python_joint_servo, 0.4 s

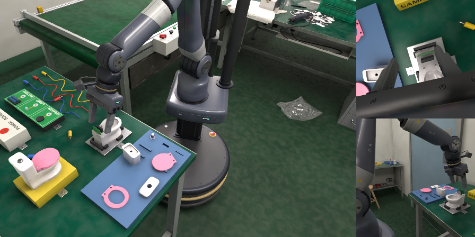R joints 32 23 90 4 45 -8, 487 -257 919, 34 -16 -92, -44 -90 0, 65. Torso joints 385. Base. Camera 1012 57 1513, -71 -8 -69, -17 98 6
arm.servo_j([0.561, 0.408, 1.567, 0.062, 0.778, -0.145])
arm.gripper.move(0.065)
torso.move(0.385)
base.move(0.000, 0.000, 0.000)

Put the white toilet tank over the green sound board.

arm.servo_j([0.333, 0.401, 1.642, -0.140, 0.722, 0.331])
arm.gripper.move(0.081)
base.move(0.000, 0.000, 0.001)
